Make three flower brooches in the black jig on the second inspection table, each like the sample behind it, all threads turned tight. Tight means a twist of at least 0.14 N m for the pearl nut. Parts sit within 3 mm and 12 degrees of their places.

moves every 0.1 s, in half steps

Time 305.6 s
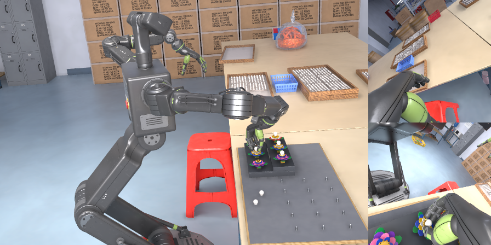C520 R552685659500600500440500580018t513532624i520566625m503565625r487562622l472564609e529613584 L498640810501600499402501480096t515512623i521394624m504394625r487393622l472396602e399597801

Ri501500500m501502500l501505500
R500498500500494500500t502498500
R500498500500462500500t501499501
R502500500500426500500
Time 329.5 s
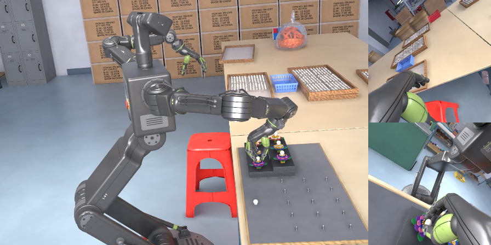C520 R552685636500600500405500532009t515536624i521559625m504560625r487554622l472556609e528614583 L498640810501600499402501480096t515512623i521394624m504394625r487393622l472396602e399597801

R498498498500600498500
R498498498500600498500
R498500500502598500500
R498500500502600500500
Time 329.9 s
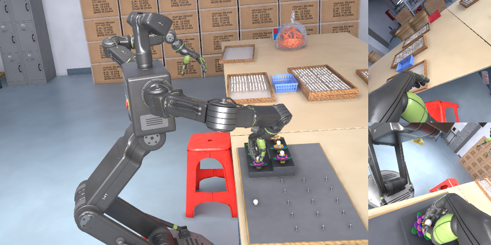C520 R551685636500600500453500589009t515535624i521559625m504560625r487554622l472556609e515616570 L498640810501600499402501480096t515512623i521394624m504394625r487393622l472396602e399597801

R498500500500598498500
R498500500500594498500
R500498500500588500500t502505499
R500498502502564500500t501503500i500498500m500499500
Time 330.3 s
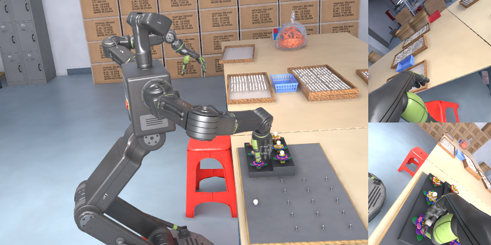C520 R551685636500600500520500598009t515535624i521559625m504560625r487554622l472556609e500617560 L498639810501600499402501480096t515512623i521394624m504394625r487393622l472396602e399597801

R500500502502528500500t500499500i500501500m500501500
R502500500500506500500t500498500i500503500m500502500r500503500l500503500
Rt500496500i500505500m500505500r500505500l500505500
R500500500t500494500i500507500m500506500r501507499l500509500
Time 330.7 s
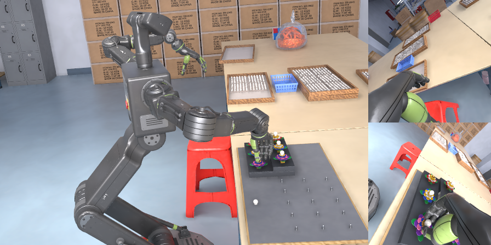C520 R551685636500600500526500597016t515532624i521562626m504563625r487558622l472560609e497618559 L498639810501600499402501480096t515512623i521394624m504394625r487393622l472396602e399597801

Rm500504500r500508500
Rr500508500l500507500
hold
R502500498500476500500t500499500
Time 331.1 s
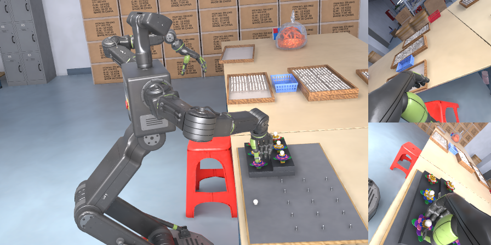C520 R551685636500600500524500597023t515528624i521567626m504566625r487567621l472568609e497618559 L498639810501600499402501480096t515512623i521394624m504394625r487393622l472396602e399597801

R502500498500438500500
R502500500500414500500
R502500500500400502500
R502500500500392502500
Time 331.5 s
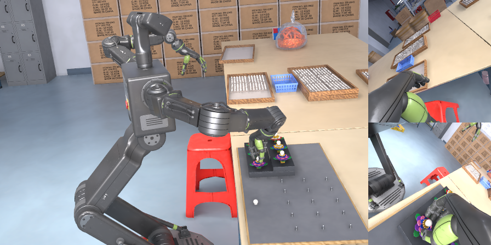C520 R551685635500600500458500591024t515528624i521567626m504566625r487567621l472568609e509617565 L498639810501600499402501480096t515512623i521394624m504394625r487393622l472396602e399597801

R502498500500390500500e580496563
R502498500500390500500
R502498500498390500500e569488573
R502500498498390500500
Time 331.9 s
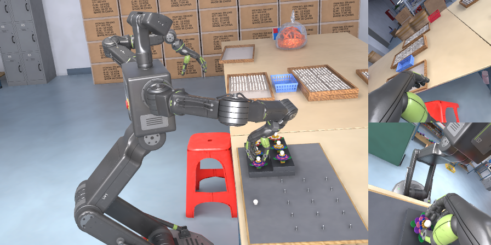C520 R551685636500600501404500530024t515527624i521567626m504566625r487567621l472568609e525616579 L498640810501600499402501480096t515512623i521394624m504394625r487393622l472396602e398597801

R504498497498390500500e551488567
R502500498498390500500
R502498500498390498500
R502498500500390498500e522482541
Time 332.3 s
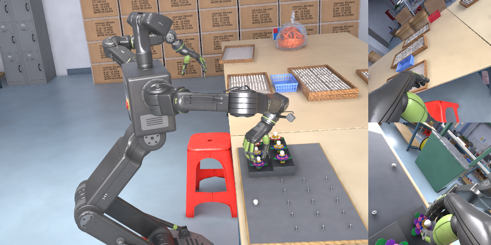C520 R552685636500600500414500449024t515527624i521567626m504566625r487567621l472568609e534614592 L498640810501600499402501480096t515512623i521394624m504394625r487393622l472396602e399597801

R502498498500392500500e515472532
R502498498498392500500
R500500500500390500500
R500500502500390500500e495476495
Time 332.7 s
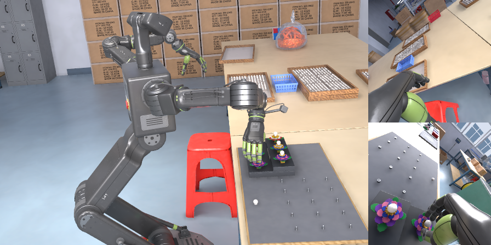C520 R552685636500600500480500402024t515527624i521567626m504566625r487567621l472568609e536610596 L498640810501600499402501480096t515512623i521394624m504394625r487393622l472396602e399597801

R500498500500392500500
R498498500500392500500
R498500500500392500500
R498498500500404500500e466486450
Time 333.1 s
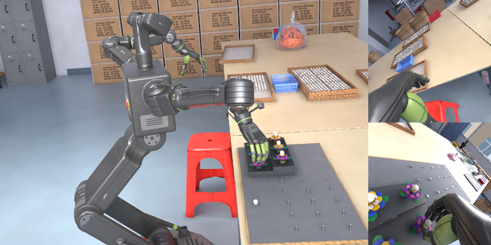C520 R552685636500600499558500419024t515527624i521567626m504566625r487567621l472568609e532606590 L498640810501600499402501480096t515512623i521394624m504394625r487393622l472396602e399597801

R498498500500446500500
hold
hold
R502500498
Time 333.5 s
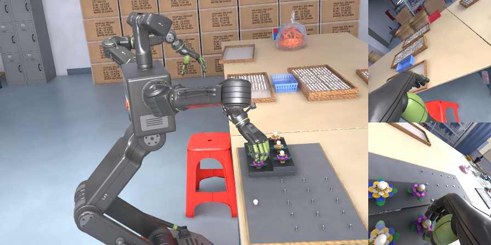C520 R552685636500600499570499428024t515527624i521567626m504566625r487567621l472568609e529605586 L498640810501600499402501480096t515512623i521394624m504394625r487393622l472396602e399597801

hold
hold
R499498496502500500500
Rt500505500i500494500m500496500r500495500l500494500
hold
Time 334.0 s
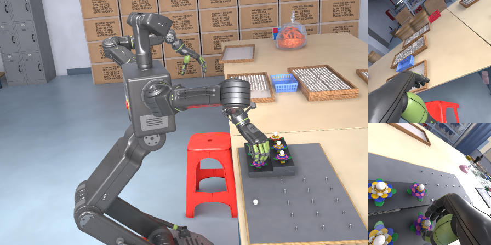C520 R552685636500600500569500428022t515528624i521566626m504565625r487566622l472567609e528605585 L498640810501600499402501480096t515512623i521394624m504394625r487393622l472396602e399597801

Ri500494500m500496500r500495500l501494500
Rt500504500i500495499m500496500r500495500l501496500
Ri500497500m500496500
Rt501500500m500501500
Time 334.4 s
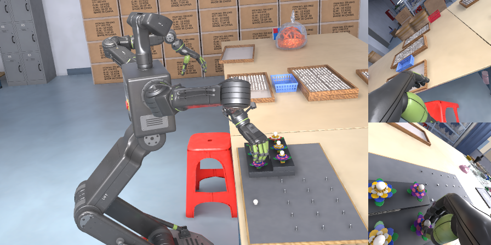C520 R552685636500600500569500428011t515533624i522559625m504560625r487559622l473560609e528605585 L498640810501600499402501480096t515512623i521394624m504394625r487393622l472396602e399597801

Rt501503499i499497499m500501500r500496500l500497500
hold
R502500498500512500500t500504499m500498500r500496500l500496500
R502500498500550500500
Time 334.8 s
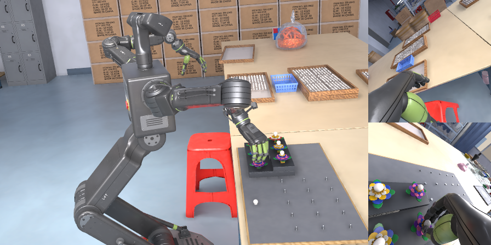C520 R552685636500600500563500422011t515534624i521558625m504560625r487555622l473557609e529605586 L498639810501600499402501480096t515512623i521394624m504394625r487393622l472396602e399597801

R502500498500584500500m500499500
R502500498500598500500e529508542
R502500498500600500500i500497500
R501500496498598500500t502504499
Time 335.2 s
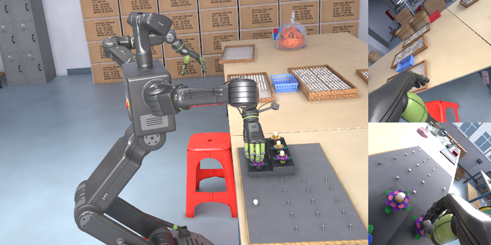C520 R552685636500600500494500400010t514534624i521558626m504559625r487554622l473556609e535607595 L498640810501600499402501480096t515512623i521394624m504394625r487393622l472396602e399597801

R499500496500600500500t502505499i500496499m500499500
R499500496500598500500t502506499i500495499r500499500l500499500
R499500494500600500500t502507498i500495498m500498499e497510490
R499500496500600500500
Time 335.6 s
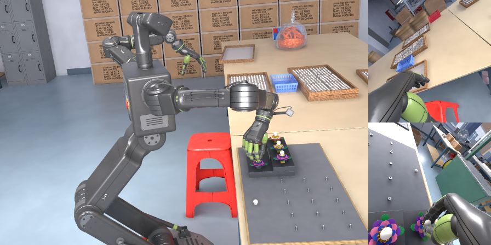C520 R552685635500600499427500432008t514535624i522558626m504559625r487553622l473555609e536611595 L498640810501600499402501480096t515512623i521394624m504394625r487393622l472396602e399597801

R497500496500600500500i499495498r500499500
R497500496502598498500
R497500496502598498500
R497500496500598500500
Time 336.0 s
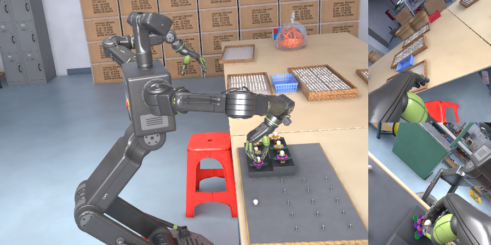C520 R552685635500600500400500501008t514535624i521558625m504558625r487552622l473555609e531614588 L498640810501600499402501480096t515512623i521394624m504394625r487393622l472396602e399597801

R497500496500598500500e459502445
R498500498500598498500
R498500498502598498500
R498500498502600498500
